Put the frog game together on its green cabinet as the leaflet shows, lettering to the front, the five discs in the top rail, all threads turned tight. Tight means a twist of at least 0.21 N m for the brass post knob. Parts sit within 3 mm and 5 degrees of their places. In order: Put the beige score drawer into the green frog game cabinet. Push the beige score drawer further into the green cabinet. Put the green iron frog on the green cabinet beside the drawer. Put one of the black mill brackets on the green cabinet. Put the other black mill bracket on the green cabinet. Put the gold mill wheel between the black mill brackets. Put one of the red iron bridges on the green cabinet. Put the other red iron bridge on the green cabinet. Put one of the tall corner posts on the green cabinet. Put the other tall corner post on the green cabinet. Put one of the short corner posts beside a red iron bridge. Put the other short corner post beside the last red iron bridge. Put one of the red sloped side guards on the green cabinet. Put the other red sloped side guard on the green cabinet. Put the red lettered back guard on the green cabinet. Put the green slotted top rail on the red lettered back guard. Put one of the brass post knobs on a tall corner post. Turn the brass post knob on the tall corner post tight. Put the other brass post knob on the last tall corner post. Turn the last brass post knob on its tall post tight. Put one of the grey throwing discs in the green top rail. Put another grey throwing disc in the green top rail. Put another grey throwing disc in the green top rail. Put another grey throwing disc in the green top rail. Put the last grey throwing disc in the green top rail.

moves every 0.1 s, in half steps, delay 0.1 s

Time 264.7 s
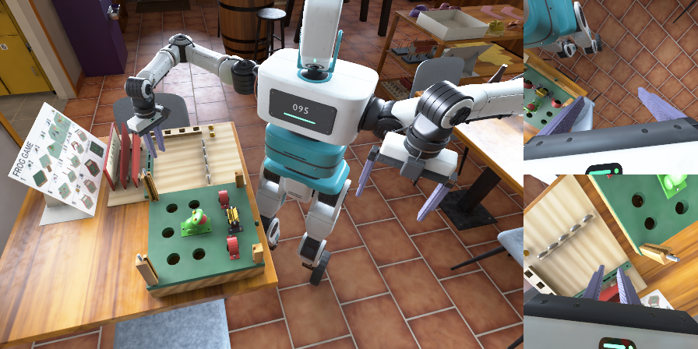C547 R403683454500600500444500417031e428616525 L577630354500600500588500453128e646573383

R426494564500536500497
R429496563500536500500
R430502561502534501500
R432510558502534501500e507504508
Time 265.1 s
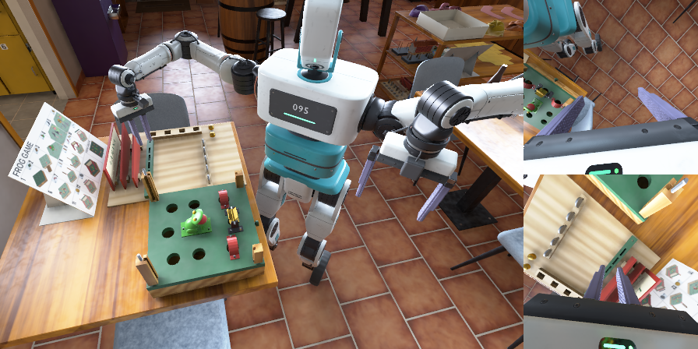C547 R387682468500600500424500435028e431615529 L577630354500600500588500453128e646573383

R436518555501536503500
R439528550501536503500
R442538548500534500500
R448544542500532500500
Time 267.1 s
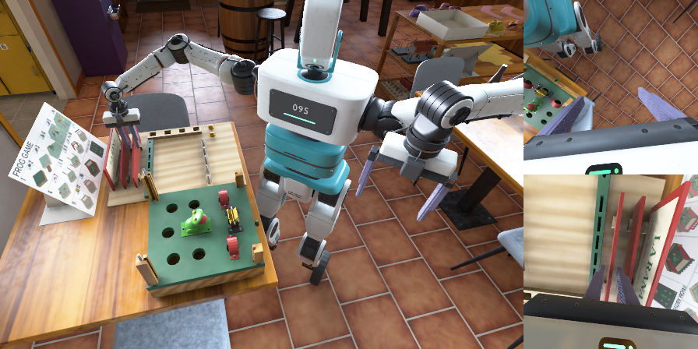C547 R365712487500600500403500476028e426617522 L577630354500600500588500453128e646573383

R500548500
R500538500
R500528500
R500518500
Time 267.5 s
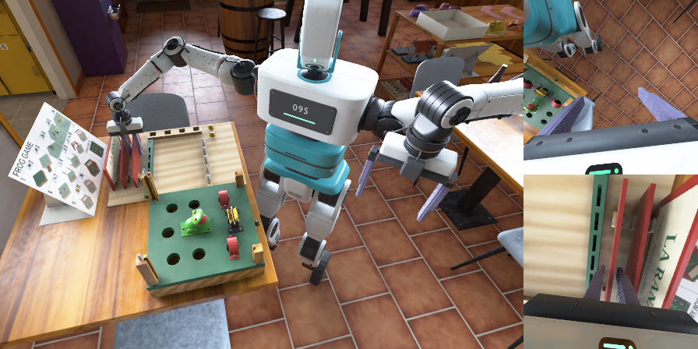C547 R365721487500600500403500476028e423618519 L577630354500600500588500453128e646573383

R500508500
hold
hold
R500500500500500500472
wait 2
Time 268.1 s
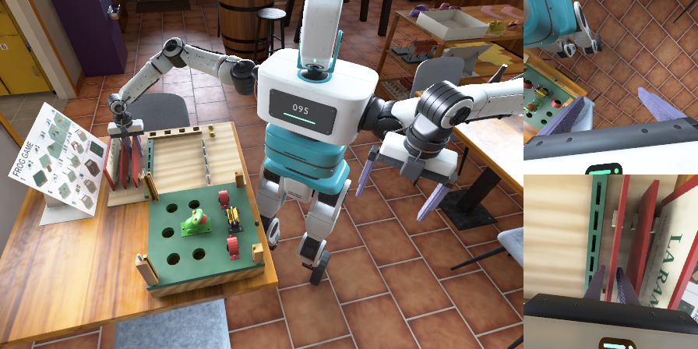C547 R365722487500600500403500476028e423618519 L577630354500600500588500453128e646573383

hold
hold
hold
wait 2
R500486500
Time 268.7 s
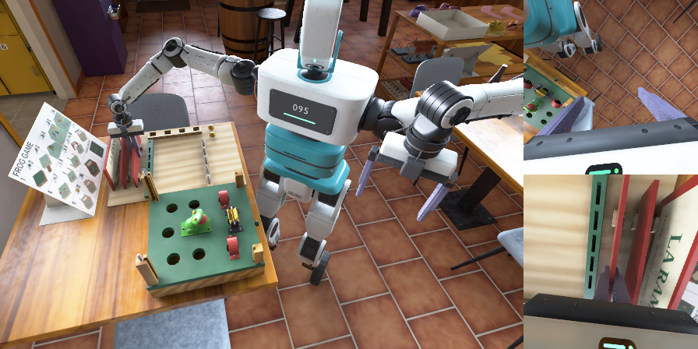C547 R365722487500600500403500476007e423618519 L577630354500600500588500453128e646573383

R500472500
R501456498e511498520
R503444490500498500500e513500521
R509434468500494500500
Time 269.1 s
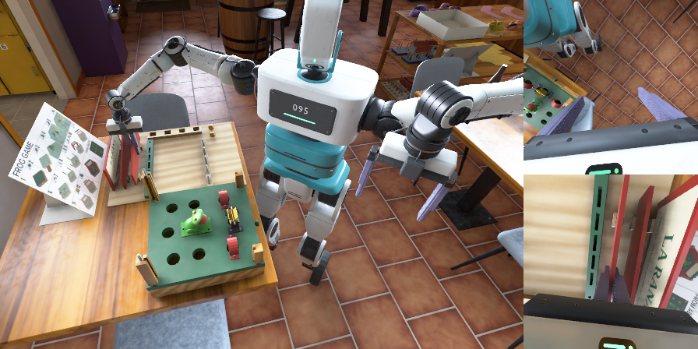C547 R366715486500600500403500476007e426618522 L577630354500600500588500453128e646573383

R516430445500492500500
R523436425501488498500
R524446415500486500500
R525456408500484500500
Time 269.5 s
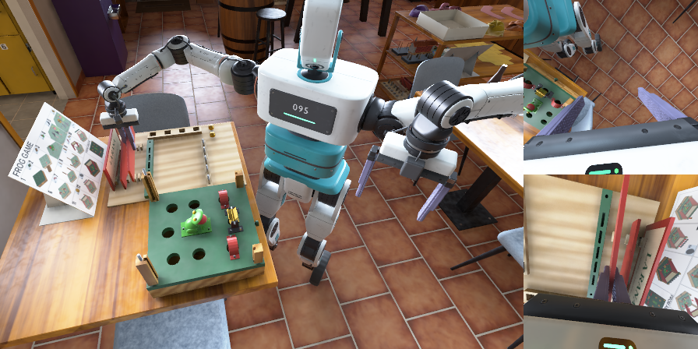C547 R369700473500600500405500468007e424618521 L577630354500600500588500453128e646573383

R528460408500484500500
R530464404498484499500
R530466404498482499500
R534466406500480500500
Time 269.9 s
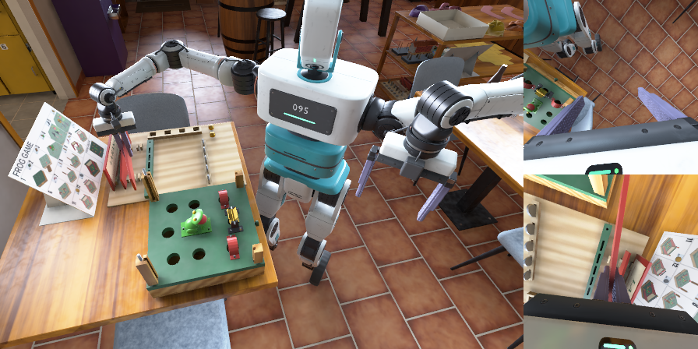C547 R376692452500600500410500457007e419619511 L577630354500600500588500453128e646573383

R537466408500480500500
R543464409500480500500
R547464411500478500500
R549464415499474497500
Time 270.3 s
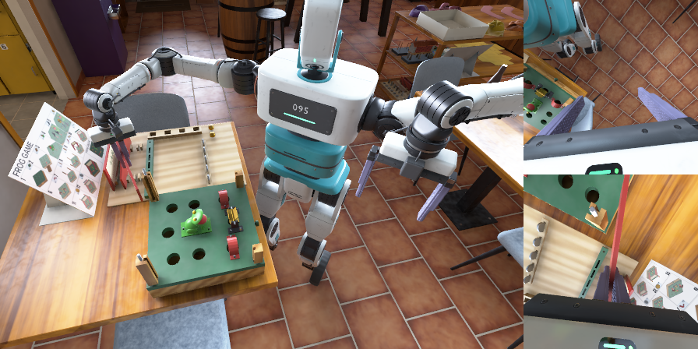C547 R384684431499600500418500443007e414620498 L577630354500600500588500453128e646573383

R551464416499474497500e486492436 Le498500499
R554464418500474500500e489488436
R559464421500472500500e493490431
R563466423500470500500e496492435
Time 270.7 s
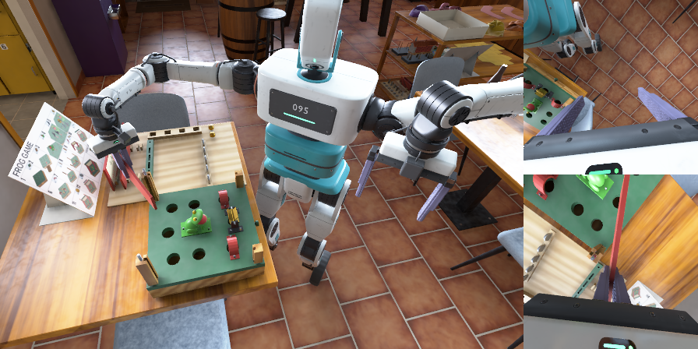C547 R396676413500600500431500427007e411618483 L577630354500600500588500453128e646573383

R565464424498468499500e500490433
R567464428498468499500e503488428
R569466429500468500500e507486428
R570468427500468500500
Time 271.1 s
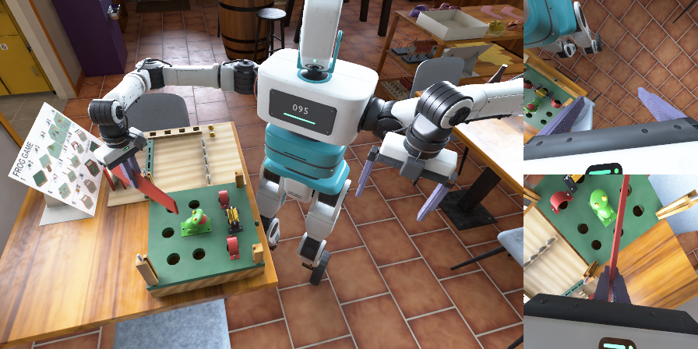C547 R411668396500600500451500413007e412616467 L577630354500600500588500453128e646573383

R572470428500468500500
R572470428498468499500
R573472429498468499500
R572476431500468500500
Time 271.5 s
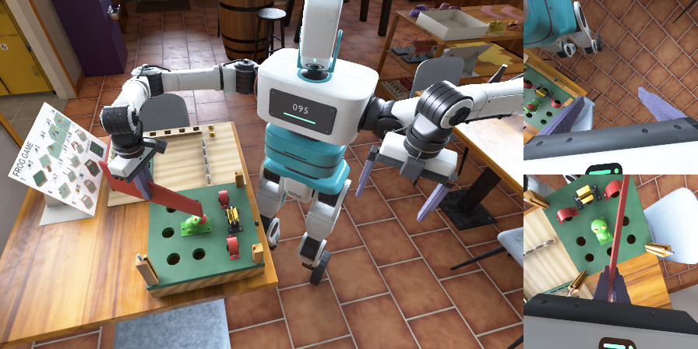C547 R426661380500600500475500403007e417612449 L577630354500600500588500453128e646573383

R575480430500466500500
R578484429498466499500e544472428
R577486431497468501500e549466431
R576492433497468501500e553476436
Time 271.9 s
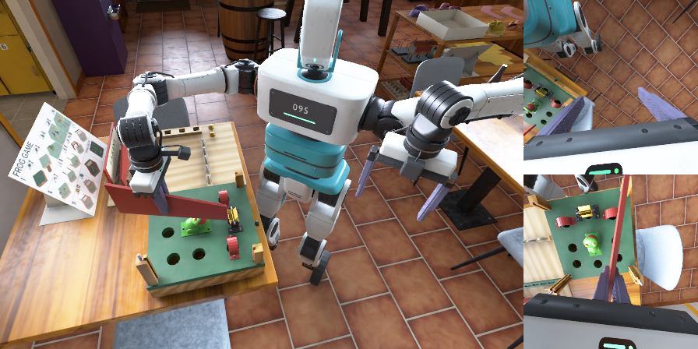C547 R443657364500600501500501400007e427607432 L577630354500600500588500453128e646573383

R573500438498470499500
R559510451500476500500
R542520464500482500500
R520522482
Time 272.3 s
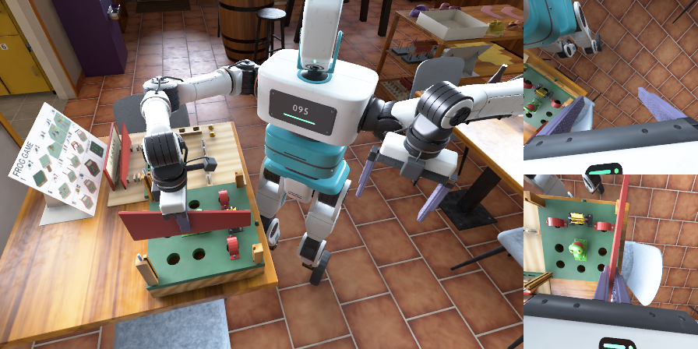C547 R458658351500600501521501402007e437606421 L577630354500600500588500453128e645574383

R506518494498498499500
R500512500
hold
R499500502
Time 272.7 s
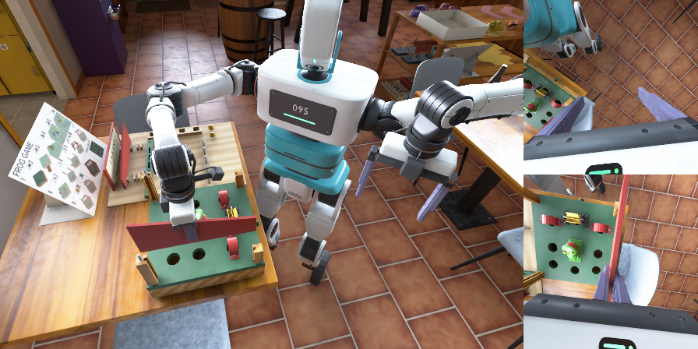C547 R459662350500600500524500403007e437608420 L577630354500600500588500453128e645574383

hold
hold
hold
hold
R499508497
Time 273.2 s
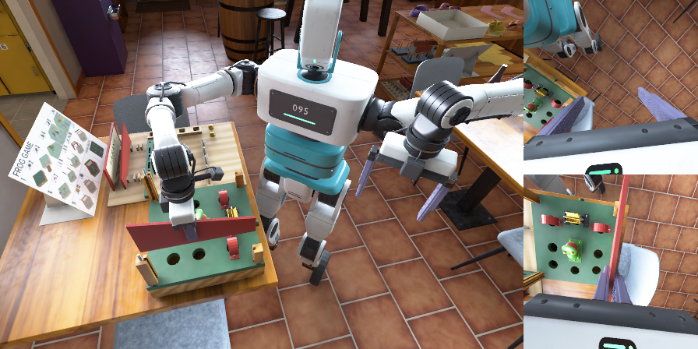C547 R459662350500600500524500403007e437608421 L577630354500600500588500453128e646574383

R498518499
R498526499
R498528499
R500530500
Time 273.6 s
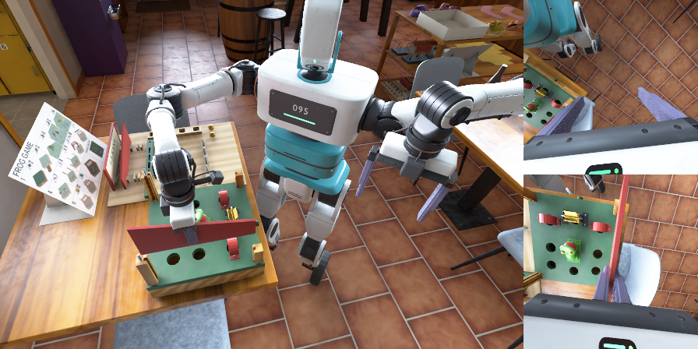C547 R459667350500600500524500403007e437611420 L577630354500600500588500453128e646574383

R502528501
R502524501
R500522500
R498532499
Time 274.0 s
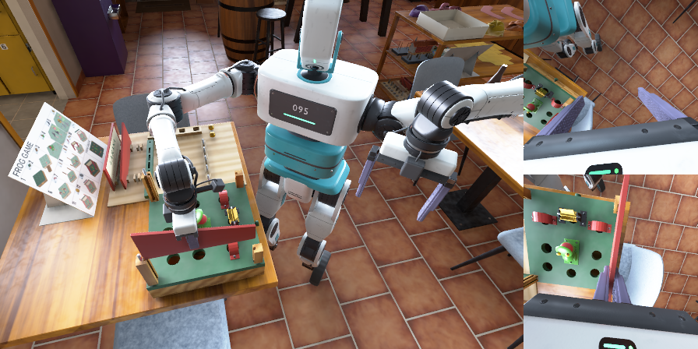C547 R459673350500600500524500403007e436613421 L577630354500600500588500453128e646574383

R500544500
R500550500
R500546500
R499538502
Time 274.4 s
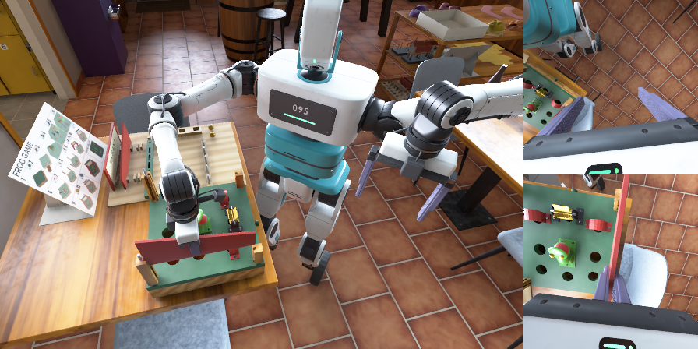C547 R459683350500600500524500403007e436619421 L577630354500600500588500453128e646574383

R500528500
R500528500
R500534500
R500546500
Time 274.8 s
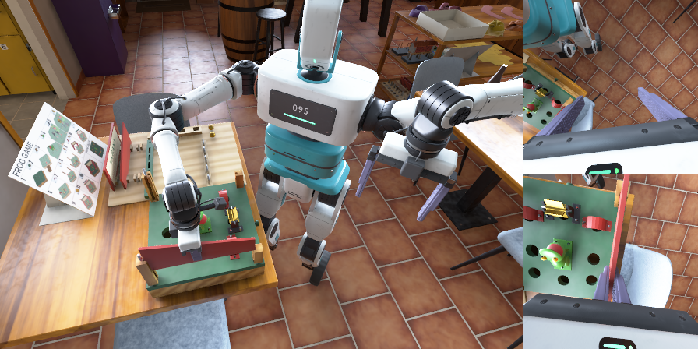C547 R459690350500600500524500403007e436622421 L577630354500600500588500453128e646574383

R500554500
R500548500
R500538500
R500528500
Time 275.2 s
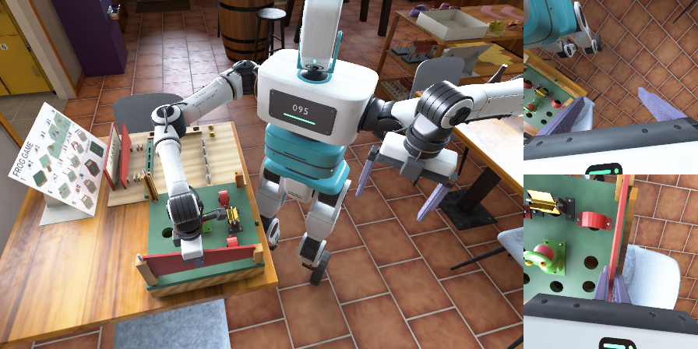C547 R459701350500600500524500403007e436627421 L577630354500600500588500453128e646574383

R500518500
R500508500
hold
hold
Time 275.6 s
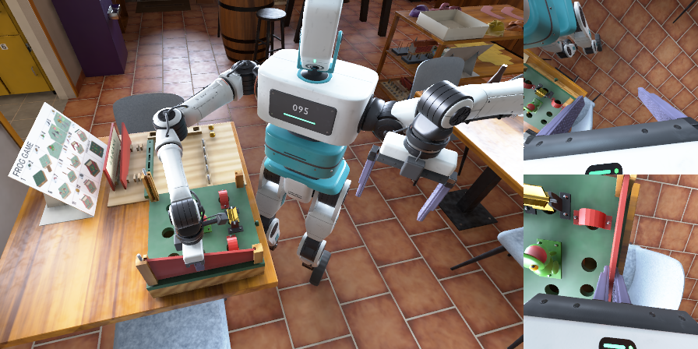C547 R459704350500600500524500403007e436628421 L577630354500600500588500453128e646574383

R502504501500500500514
hold
hold
hold
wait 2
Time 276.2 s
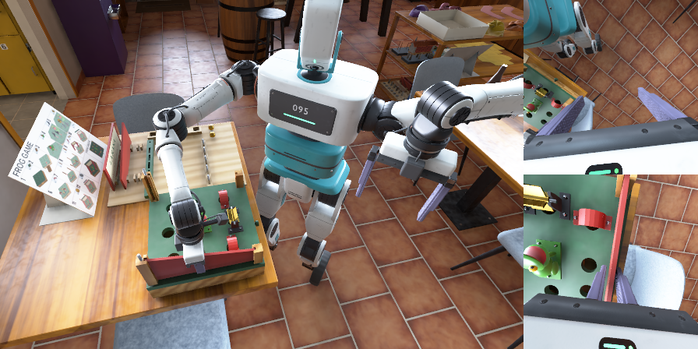C547 R459705350500600500524500403021e436629421 L577630354500600500588500453128e646574383

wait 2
R498486499
R498468499
R500444500
R500426500
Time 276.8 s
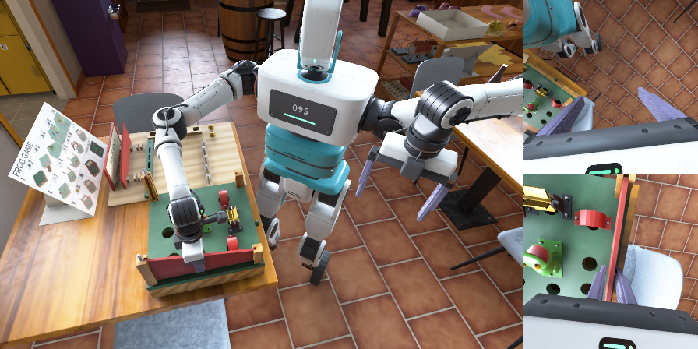C547 R459700350500600500524500403021e436625421 L577630354500600500588500453128e646574383

R498416503
R492414509500502500500
R476418530500508500500
R458428552500516500500
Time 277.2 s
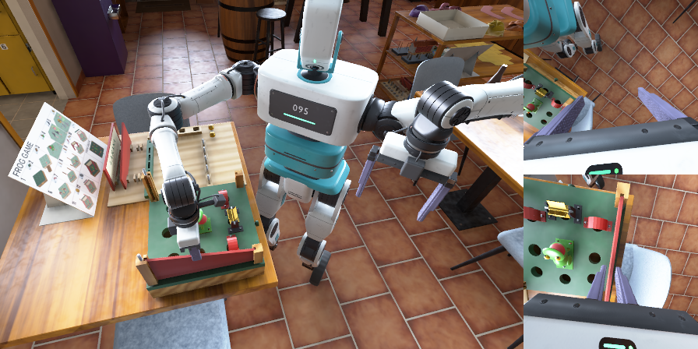C547 R458681351500600499522499403021e432616424 L577630354500600500588500453128e646574383

R444444565500520500500
R438456571503522499500
R436466574503524499500
R434470578500524500500
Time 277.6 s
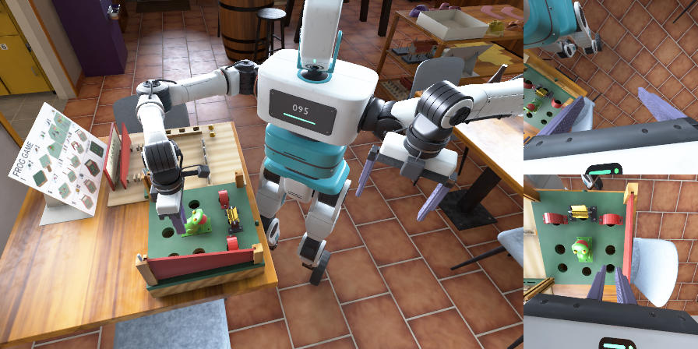C547 R445669366500600499506499400021e421612440 L577630354500600500588500453128e646574383

R433476579501524498500
R433480579503526499503
R432484578502526501500
R432488578502528501500
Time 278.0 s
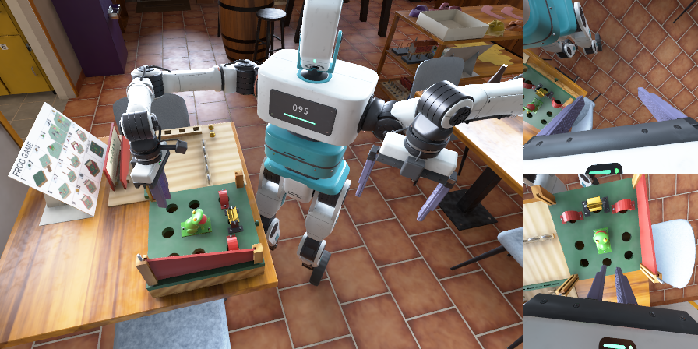C547 R430664384500600499487499401021e414612459 L577630354500600500588500453128e646574383

R432494581503530499500e485496582
R432500581503530499500
R431504580500530500500
R431508580502532501500
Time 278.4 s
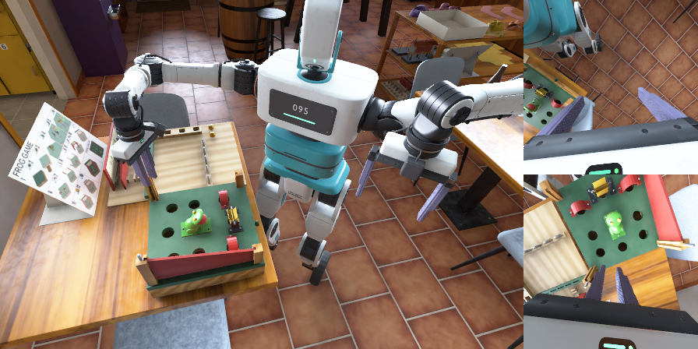C547 R415663402500600499465499406024e411613478 L577630354500600500588500453128e646574383

R433510579502532501500
R433514579500532500500
R433518579500532500500
R433520579502532501500
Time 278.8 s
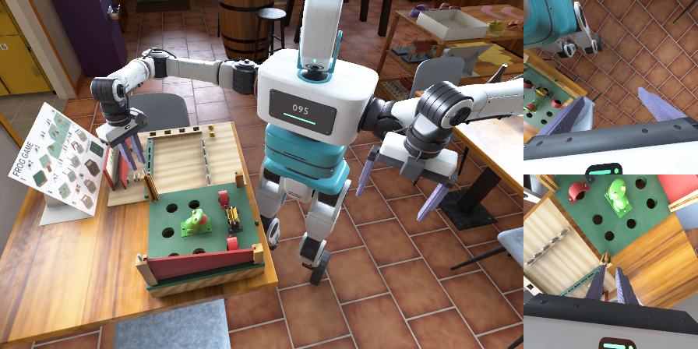C547 R400665420500600499442499418024e413616494 L577630354500600500588500453128e646574383

R435520580502532501500
R435522580502530501500
R437522581500528500500
R439524582500528500500
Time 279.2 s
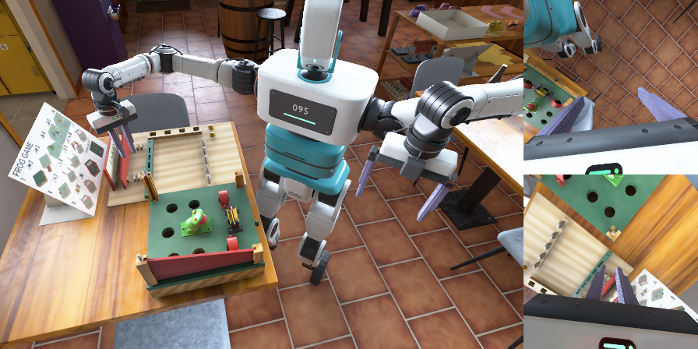C547 R386670438500600500425500434024e417618507 L577630354500600500588500453128e646574383

R439526582502528501500
R440528583502526501500
R443528583499526502500
R443530583501524503500
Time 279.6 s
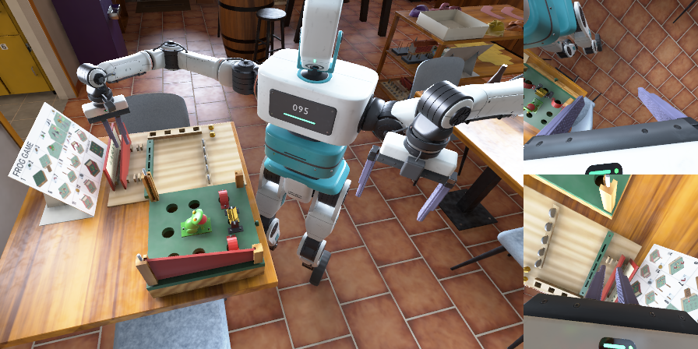C547 R372676457501600500412500452024e421619515 L577630354500600500588500453128e646574383

R444536581502522501500
R445542579500522500500
R451550573500520500500
R457558565501518503500
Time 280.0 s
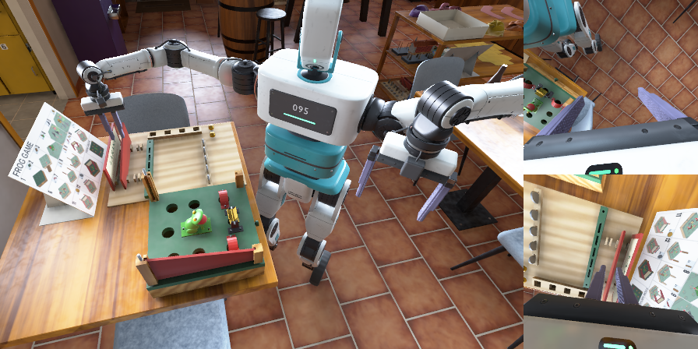C547 R360685475501600499405501468024e422619517 L577630354500600500588500453128e646574383

R469562545501512503500
R484560523502508501500
R493544508
R497526501
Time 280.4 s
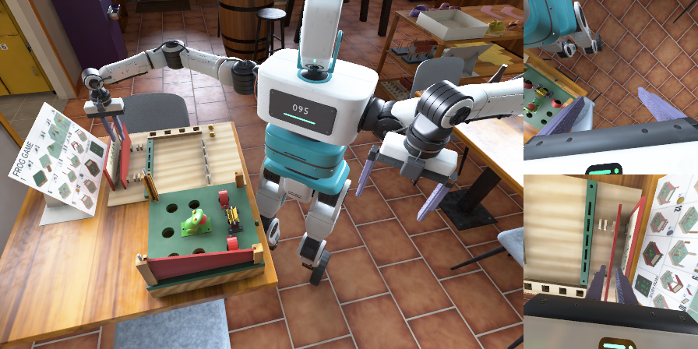C547 R355698484500600500403501476024e421619516 L577630354500600500588500453128e646574383

R500512500
R500504500
hold
hold
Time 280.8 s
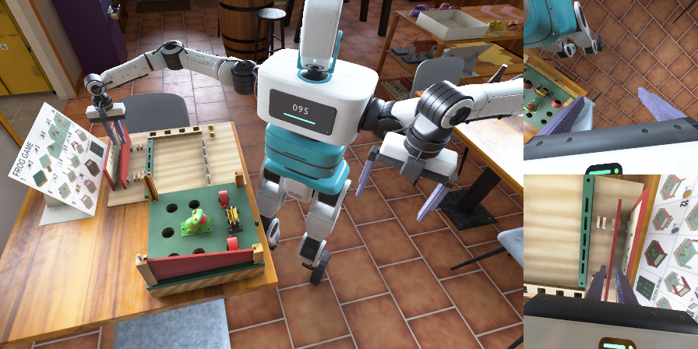C547 R354701484500600500403500476024e421619515 L577630354500600500588500453128e646574383

hold
R500510500
R502524501
R502540501
R500552500
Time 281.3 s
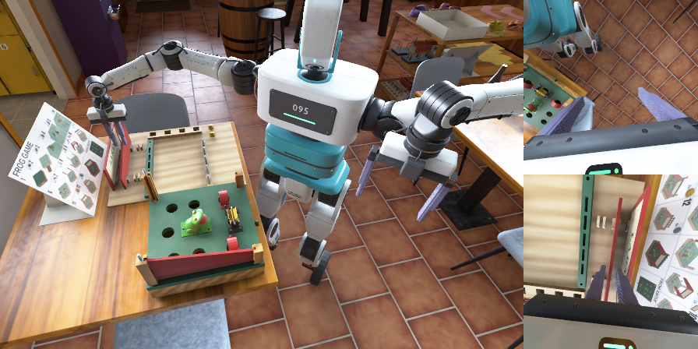C547 R355704484500600500403500476024e421620514 L577630354500600500588500453128e646574383

R498556499
R500554500
R500548500
R500538500
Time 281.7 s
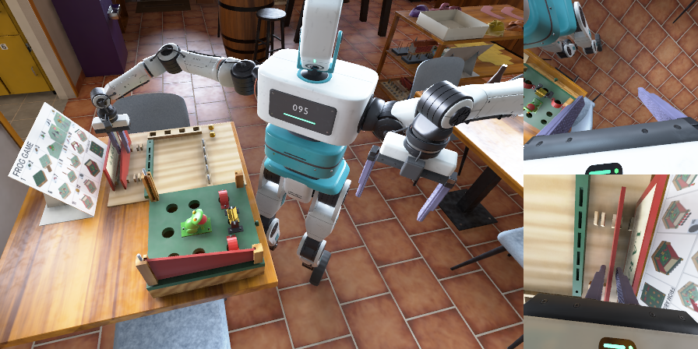C547 R355717484500600501403500476024e419622510 L577630354500600500588500453128e646574383

R500526500
R500518500
R500510500
hold
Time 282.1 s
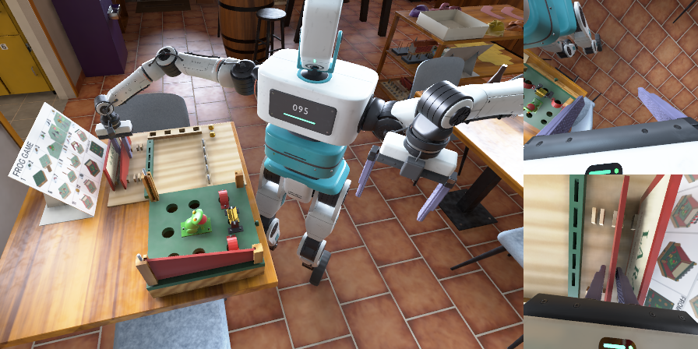C547 R355722484500600501403500476024e418623509 L577630354500600500588500453128e646574383

hold
R500498500500500500475
hold
hold
hold
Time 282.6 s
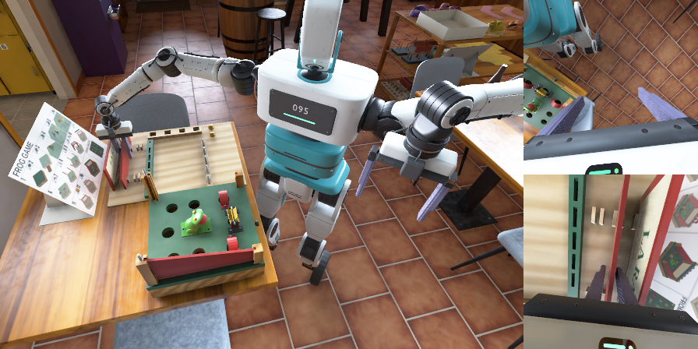C547 R355722484500600501403500476024e418623509 L577630354500600500588500453128e646574383

hold
hold
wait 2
R500488500
R500472500
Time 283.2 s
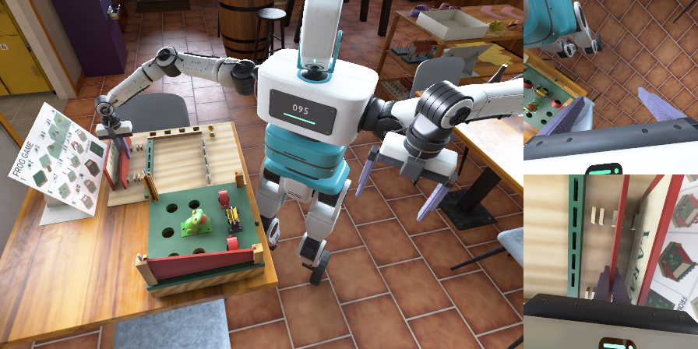C547 R355722484500600501403500476007e418622509 L577630354500600500588500453128e646574383

R503458499500498500500
R511450493498494499500
R530442480498484499500
R550436469500474500500
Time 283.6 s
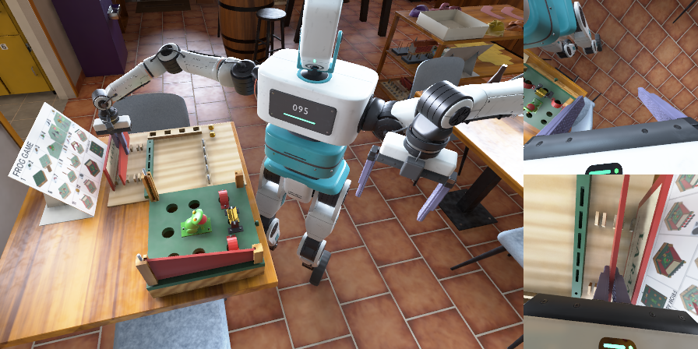C547 R357712483500600500404500472007e421620515 L577630354500600500588500453128e645574383

R563436463500468500500
R568442458498466499500
R573456454499464497500e518500529
R577470450501464498500
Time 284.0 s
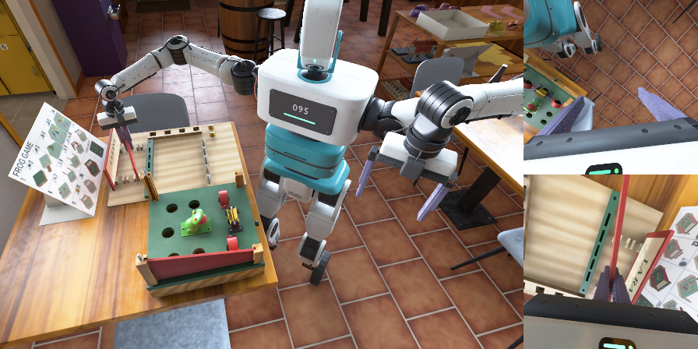C547 R370699474499600500414499449007e427617524 L577630354500600500588500453128e645573383

R582484446501464498500
R586496443499464497500
R585498441499464497500
R582494441499464497500
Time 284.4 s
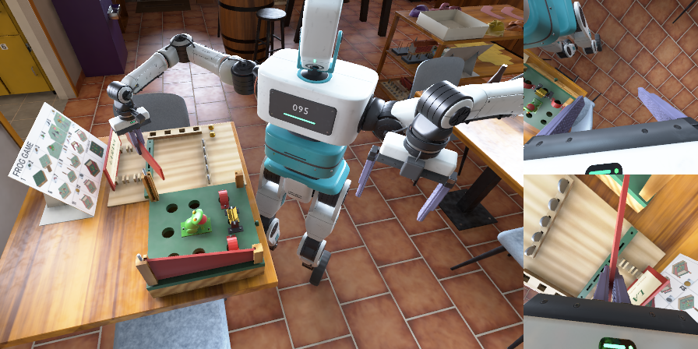C547 R389696462499600500431499427007e427617525 L577630354500600500588500453128e645573383

R579482447499464497500
R575468451498464499500
R571458453500464500500
R567450456501464498500
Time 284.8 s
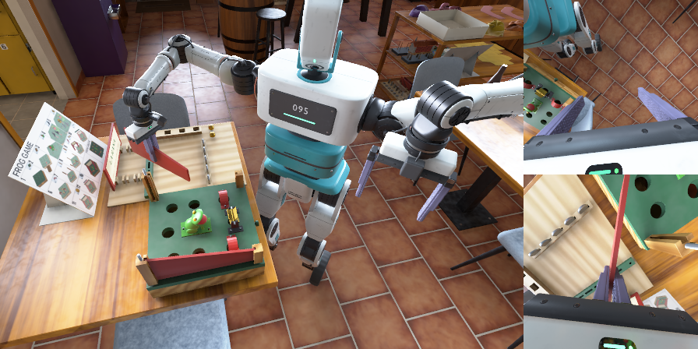C547 R406691450499600500454499411007e425617522 L577630354500600500588500453128e645573383

R563444458501464498500
R562438460501464498500
R561434462499464497500
R559434462499464497500
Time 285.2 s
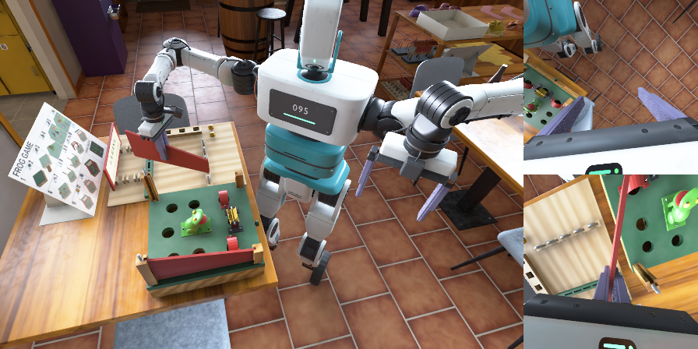C547 R420678440499600500481500402007e420618514 L577630354500600500588500453128e645573383

R559436462500464500500
R559438462500464500500
R555448465501468498500e477488436 Le498500499
R548460470501472498500
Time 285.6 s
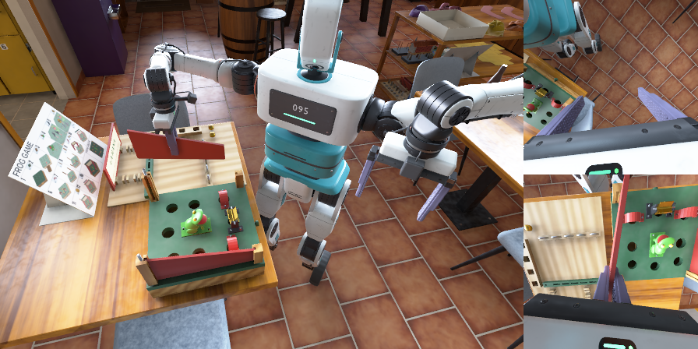C547 R433663432499600500509500400007e415617500 L577630354500600500588500453128e645573383

R536478477500478500500
R525496485500486500500
R513508494501492498500
R504514498
